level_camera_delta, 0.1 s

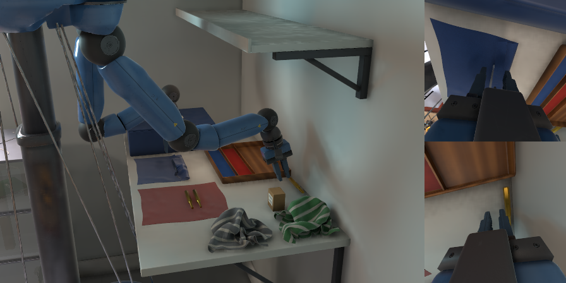R 243 664 1426, 29 95 6, 93 -30 22, 19. L -167 647 1653, 0 100 0, 97 0 22, 39. Base. Camera 709, 0 35 94, 100 1 0

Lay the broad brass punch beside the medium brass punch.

R525505507501500498500 L500500500 B500500500
